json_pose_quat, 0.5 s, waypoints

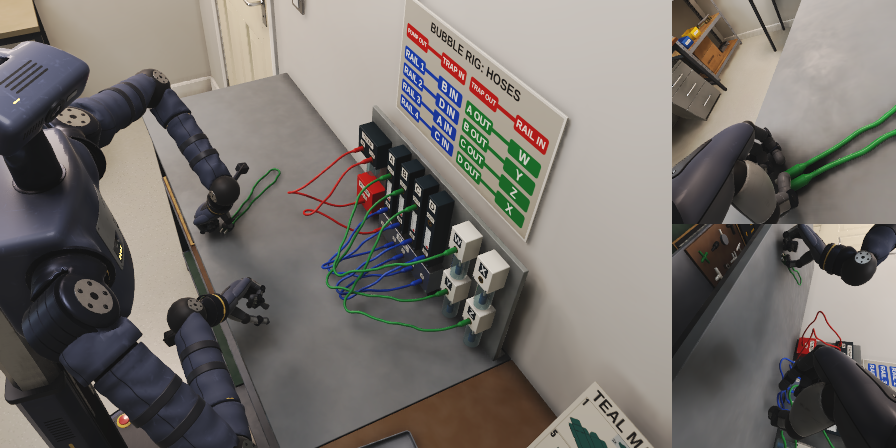R 366 -45 104, 71 -16 -68, 22 97 0, 12, tips 15 28 124, 15 66 125, 7 43 74, -10 40 66, -22 39 60. L 332 341 2, 23 0 -97, 71 -69 17, 3, tips 18 -35 103, 18 -63 108, 7 -43 74, -10 -41 66, -21 -39 60. Base. Camera 273 -830 1157, 22 67 -71, 95 -31 0
{"right": {"position": [0.366, -0.045, 0.104], "rotation": [0.397, 0.103, 0.911, -0.045], "gripper": 0.012, "thumb": [0.015, 0.028, 0.124], "index": [0.015, 0.066, 0.125], "middle": [0.007, 0.043, 0.074], "ring": [-0.010, 0.040, 0.066], "little": [-0.022, 0.039, 0.060]}, "left": {"position": [0.332, 0.341, 0.002], "rotation": [0.048, 0.912, 0.394, 0.107], "gripper": 0.003, "thumb": [0.018, -0.035, 0.103], "index": [0.018, -0.063, 0.108], "middle": [0.007, -0.043, 0.074], "ring": [-0.010, -0.041, 0.066], "little": [-0.021, -0.039, 0.060]}, "base": [0.000, 0.000, 0.000]}

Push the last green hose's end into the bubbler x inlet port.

{"right": {"position": [0.367, -0.044, 0.104], "rotation": [0.396, 0.100, 0.912, -0.043], "gripper": 0.011, "thumb": [0.015, 0.028, 0.125], "middle": [0.006, 0.044, 0.074]}, "left": {"position": [0.332, 0.342, -0.002], "rotation": [0.059, 0.911, 0.394, 0.109], "gripper": 0.011, "thumb": [0.017, -0.028, 0.109], "ring": [-0.010, -0.041, 0.067]}}
